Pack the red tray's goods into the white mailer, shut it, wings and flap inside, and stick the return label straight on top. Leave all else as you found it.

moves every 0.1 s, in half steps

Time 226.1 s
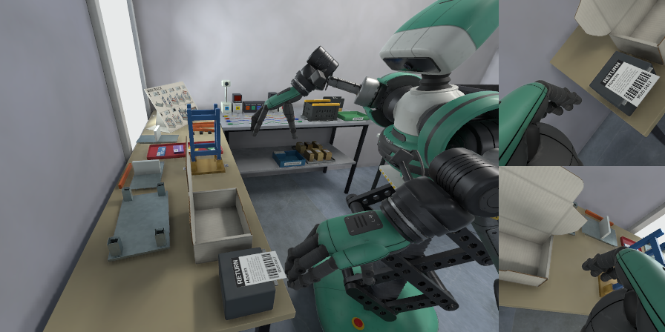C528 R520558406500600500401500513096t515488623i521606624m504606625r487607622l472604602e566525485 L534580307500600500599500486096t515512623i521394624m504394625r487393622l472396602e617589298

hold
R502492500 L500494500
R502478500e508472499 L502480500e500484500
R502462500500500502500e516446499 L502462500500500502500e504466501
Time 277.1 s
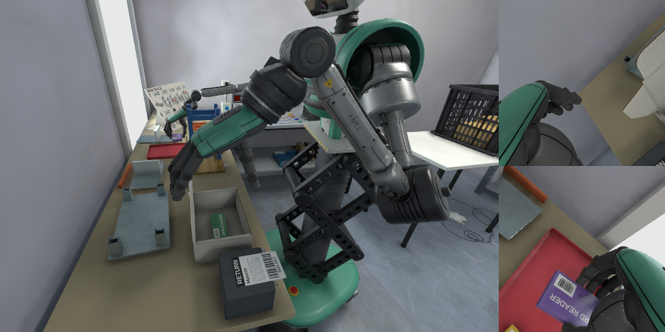C528 R413606517498600499405498470044t515517624i521577625m504577625r488576621l473573610e517542542 L489552324500600500600500506096t515512623i521394624m504394625r487393622l472396602e574559332

R506454479e503480517
R509434471e503474519
R511412461500502500500e501470518
R512400453e498470514
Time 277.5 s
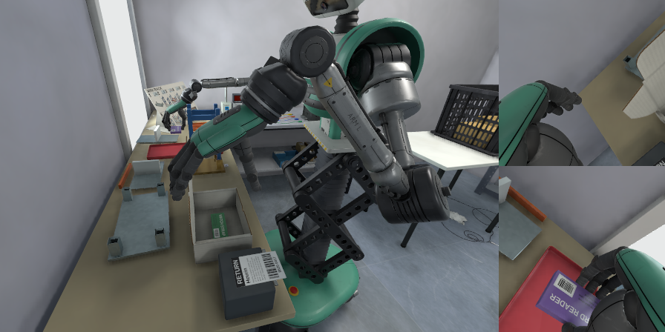C528 R415591510498600499404498471044t515517624i521577625m504577625r488576621l473573610e518538546 L489552324500600500600500506096t515512623i521394624m504394625r487393622l472396602e574559332

R513394450
R513392450
R513392450
R513392450
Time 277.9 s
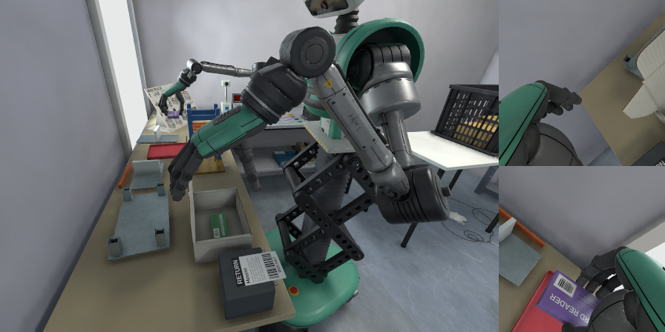C528 R417572501498600499404497471044t515517624i521577625m504577625r488576621l473573610e516532547 L489552324500600500600500506096t515512623i521394624m504394625r487393622l472396602e574559332

R515394448
R520398447
R527412442500502500500
R537428431e480474486
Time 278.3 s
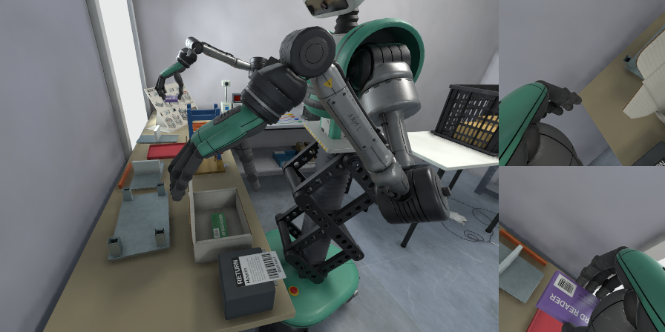C528 R421550488497600499404497472044t515517624i521577625m504577625r488576621l473573610e512527544 L489552324500600500600500506096t515512623i521394624m504394625r487393622l472396602e574559332

R549450421
R558466413500500498500
R565478408
R568482406
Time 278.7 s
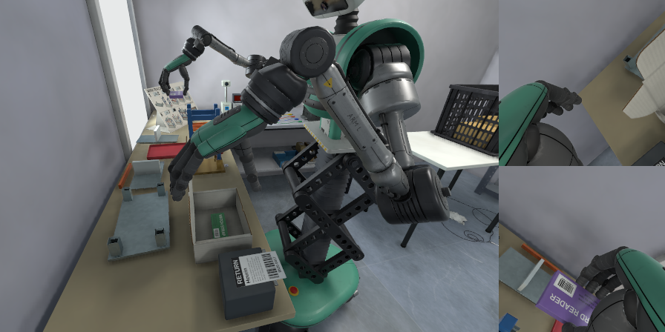C528 R433543471498600500404498472044t515517624i521577625m504577625r488576621l473573610e509524541 L489552324500600500600500506096t515512623i521394624m504394625r487393622l472396602e574559332

R570482405
R570484405
R572492407e475496457
R573504411e477498457
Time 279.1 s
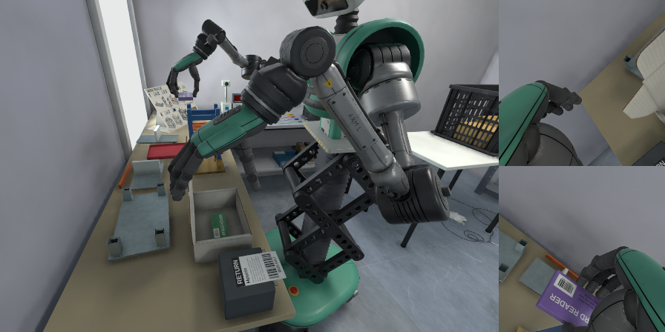C528 R447541451498600499404498472044t515517624i521577625m504577625r488576621l473573610e504525533 L489552324500600500600500506096t515512623i521394624m504394625r487393622l472396602e574559332

R574514416500502500500
R575526420
R577534422500502500500
R577538424500502498500
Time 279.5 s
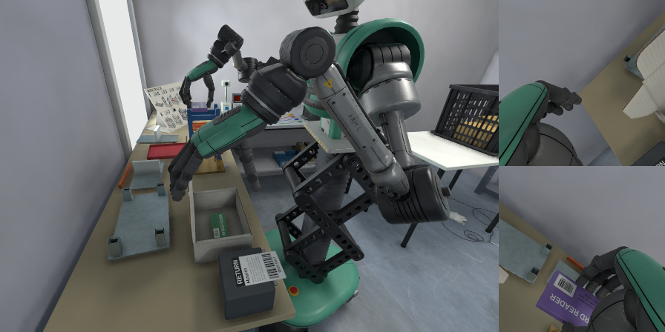C528 R460546437498600499404497473044t515517624i521577625m504577625r488576621l473573610e500527524 L489552324500600500600500506096t515512623i521394624m504394625r487393622l472396602e574559332

R571544423500502498500
R561552421t501514498
R549562419500502500500e492522432
R539570420
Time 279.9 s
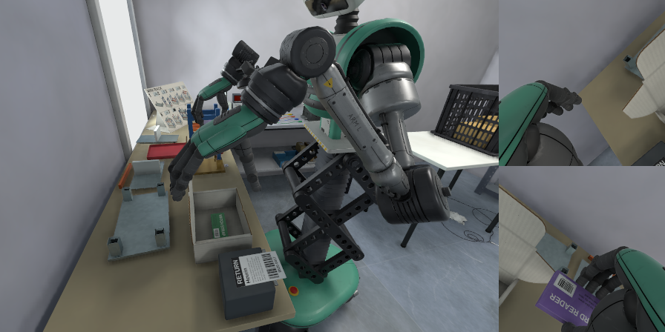C528 R472556421498600500403498475044t516517624i521577625m504577625r488576621l473573610e497531510 L489552324500600500600500506096t515512623i521394624m504394625r487393622l472396602e574559332

R531576418
R527578417
R525578417
R525580417
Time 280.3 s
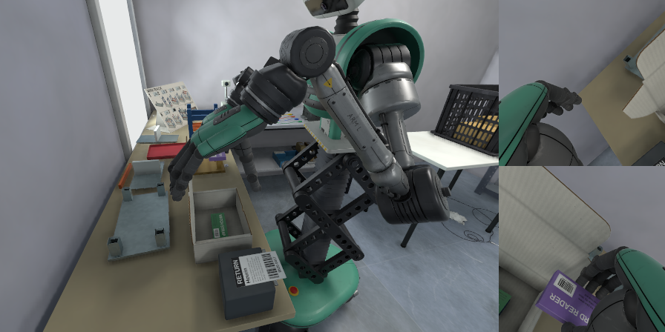C528 R478574402499600500403499475044t516517624i521577625m504577625r488576621l473573610e498538495 L489552324500600500600500506096t515512623i521394624m504394625r487393622l472396602e574559332

R525580417498502500500e522524425
R525580419e524520423
R522578421
R517580426500500502500
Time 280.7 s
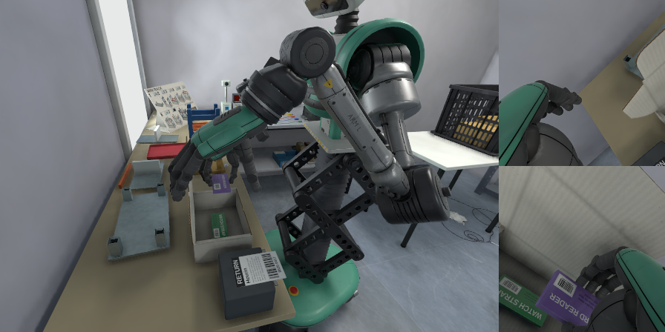C528 R483590385499600500403499476044t516517624i521577625m504577625r488576621l473573610e503542480 L489552324500600500600500506096t515512623i521394624m504394625r487393622l472396602e574559332

R509578437
R503578452
R495574469
R491568484e532532479
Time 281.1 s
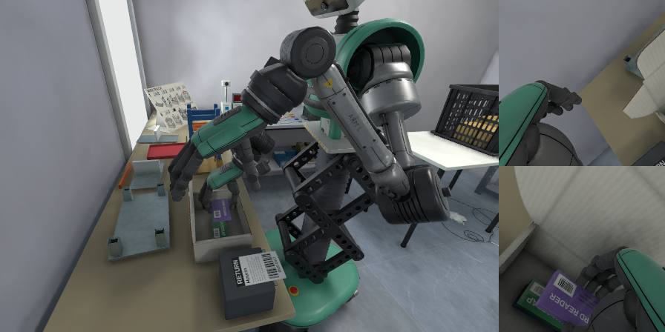C528 R483605376498600500403498476044t516517624i521577625m504577625r488576621l473573610e510547468 L489552324500600500600500506096t515512623i521394624m504394625r487393622l472396602e574559332

R491560494
R494552501
R498538502
R498526502e514518499
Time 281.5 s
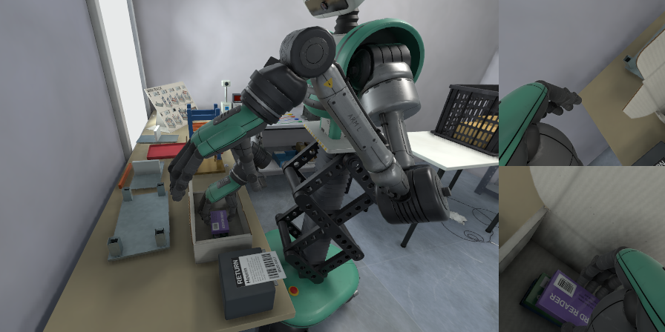C528 R482615375498600500403498476044t516517624i521577625m504577625r488576621l473573610e514552467 L489552324500600500600500506096t515512623i521394624m504394625r487393622l472396602e574559332

R500516502e516518501
R500508502e512514500
Re506506499
R500502500
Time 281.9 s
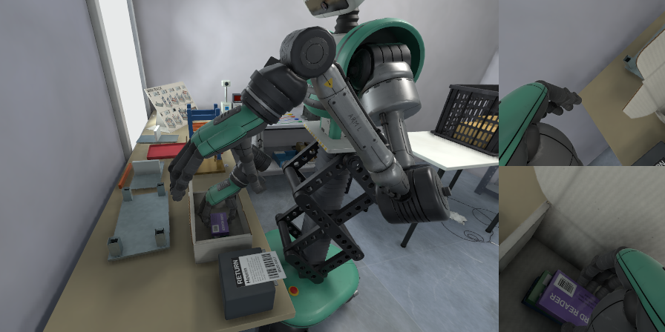C528 R482616375498600500403498476044t516517624i521577625m504577625r488576621l473573610e516554466 L489552324500600500600500506096t515512623i521394624m504394625r487393622l472396602e575559332

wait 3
R500500502500502500500t500507500i500496500m500498500r500499500
R500498502t500499500i500499500m500499500r500499500
R500498500i500501500m500501500r500501500l500501500
R500498500t500499500i500502500m500502500r500502500l500502500
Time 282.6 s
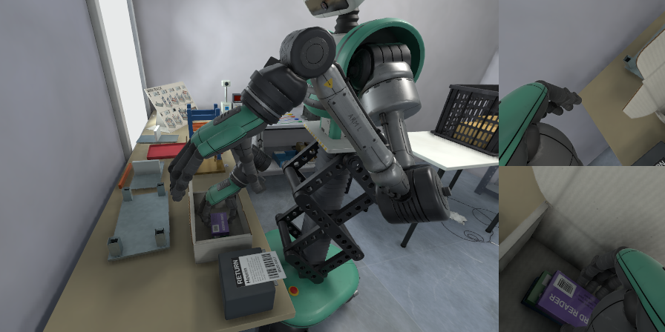C528 R482616376498600500403498477047t516515624i521577625m504577625r488576622l472573610e517554466 L489552324500600500600500506096t515512623i521394624m504394625r487393622l472396602e575559332

R500492500t500499500i500503500m500503500r500503500l500503500
R500484500t500498500i500503500m500503500r500503500l500504500
R502468500t500495500i500505500m500505500r500507500l501508500
R504454501l500510500
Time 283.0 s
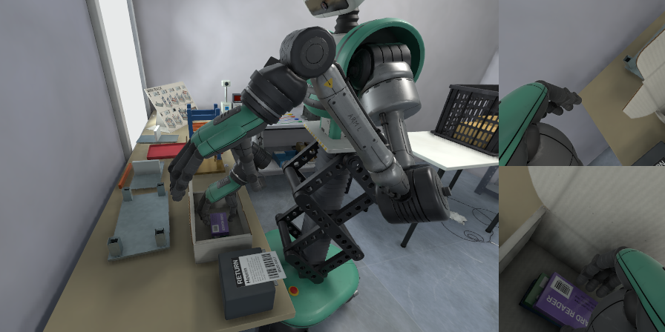C528 R482614376498600500403498477052t516514624i521580625m504580625r488579622l472577610e516554467 L489552324500600500600500506096t515512623i521394624m504394625r487393622l472396602e575559332

R505438507t499497500m500503500
R508428514t499498500
R505422531t499496500i500504500m500504500r500504500l500502500e466482532
R500420547l500502500e451466546
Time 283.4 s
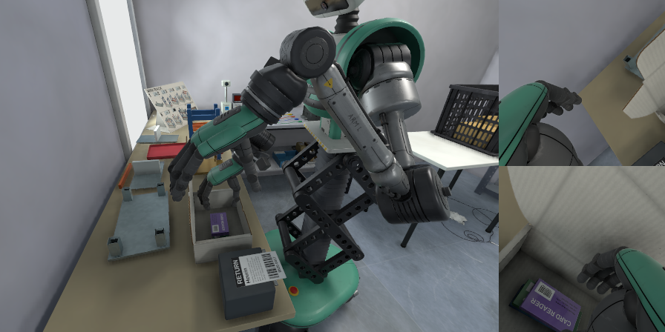C528 R483600378498600499403498477061t515509624i521585625m504584625r488585622l472587610e512552471 L489552324500600500600500506096t515512623i521394624m504394625r487393622l472396602e575559332

R490422567500502500500l500503499e446460561
R484424578e447450572
R478426588502504498500e456454577
R476426589e465464579
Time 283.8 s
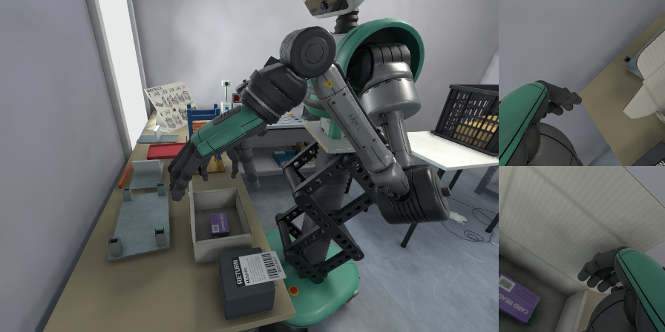C528 R481584393497600499402497478066t515506624i521587625m504587625r488588622l473587610e502543485 L489552324500600500600500506096t515512623i521394624m504394625r487393622l472396602e574559332

R474426591500504498500e477472581
R474428591e484474580
R472428590e488472579
R470432590502502498500e492474578
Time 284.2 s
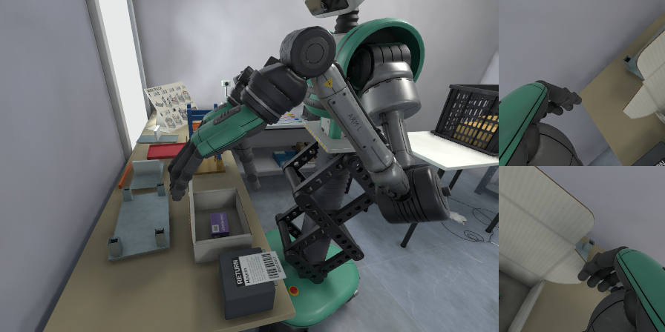C528 R477571409498600499402497480066t515506624i521587625m504587625r488588622l473586610e498537502 L489552324500600500600500506096t515512623i521394624m504394625r487393622l472396602e575559332

R462436589e498474577
R452442587502502500500e505472576
R444452587500502500500e509474577
R435458588
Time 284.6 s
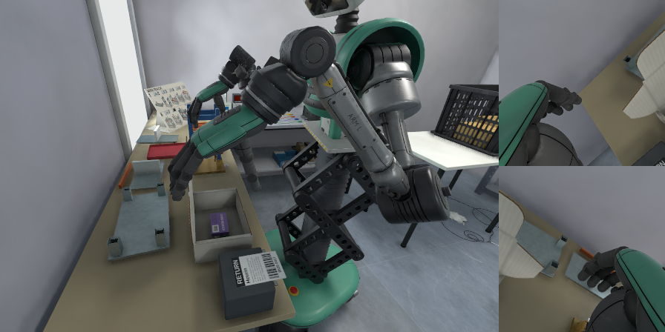C528 R467558429498600499402497481066t515506624i521587625m504587625r488588622l473586610e499532518 L489552324500600500600500506096t515512623i521394624m504394625r487393622l472396602e575559332

R432462587
R430460585
R430462585
R430462585
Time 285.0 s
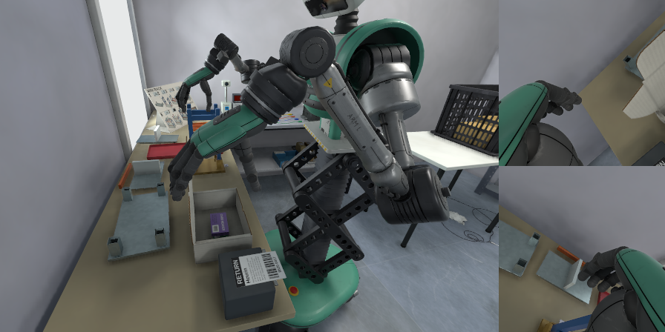C528 R455551445498600499402498481066t515506624i521587625m504587625r488588622l473586610e503528531 L489552324500600500600500506096t515512623i521394624m504394625r487393622l472396602e574559332

R432462585
R432466585
R435478588
R439494589500502500500
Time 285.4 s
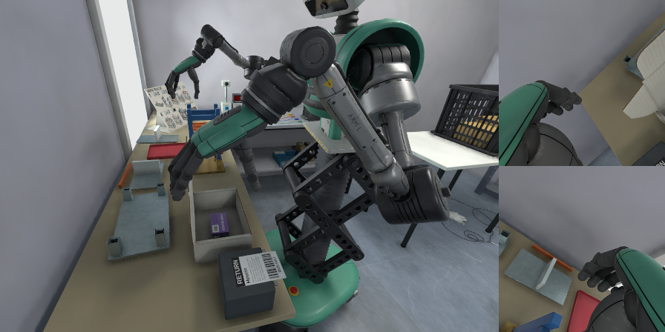C528 R440544465498600499402498481066t515506624i521587625m504587625r488588622l473586610e507525539 L489552324500600500600500506096t515512623i521394624m504394625r487393622l472396602e574559332

R447514590
R453532591
R457544594
R459550594
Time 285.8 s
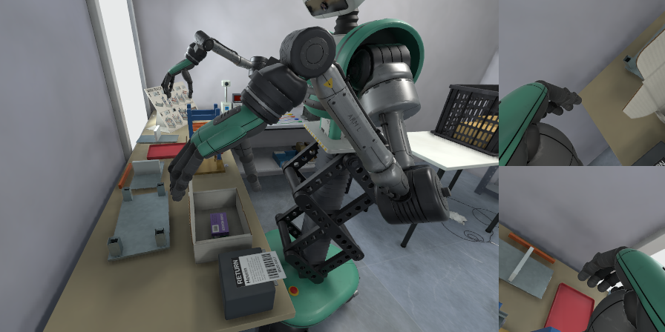C528 R432548481499600499402498482066t515506624i521587625m504587625r488588622l473586610e513526546 L489552324500600500600500506096t515512623i521394624m504394625r487393622l472396602e574559332

R461554595
R461554593
R466558589500502502500
R473562583500504502500
